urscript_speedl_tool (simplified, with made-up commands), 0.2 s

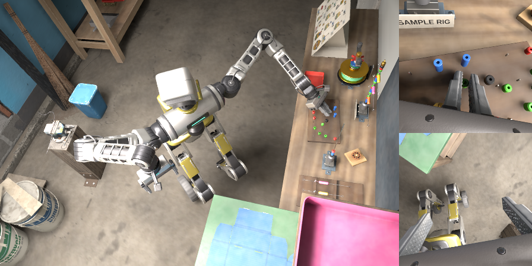R -339 1034 452, 0 100 0, -83 0 -56, 110. L 400 1355 895, 57 70 -42, -59 0 -80, 12. Base. Camera 1388, -16 84 52, 98 19 0

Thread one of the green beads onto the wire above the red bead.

right: speedl(in_tool([0.000, 0.000, 0.000, 0.00, 0.00, 0.00]), a=5)
right: rq_move(0)
left: speedl(in_tool([0.059, 0.004, -0.057, 0.00, 0.00, 0.00]), a=5)
left: rq_move(235)
set_base([0.000, 0.000, 0.00])
